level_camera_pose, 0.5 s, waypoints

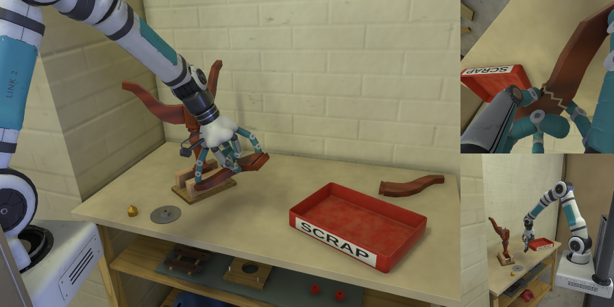R -13 455 886, 41 91 -1, 37 -16 91, 65, tips 0 -6 145, 111 -36 130, 27 42 152, -37 55 149, 20 6 93. Base. Camera 626, -3 42 90, 100 8 0
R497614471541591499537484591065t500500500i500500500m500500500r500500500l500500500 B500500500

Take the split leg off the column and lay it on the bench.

R501637463508600500593492535050t500513492m494486498r507487500
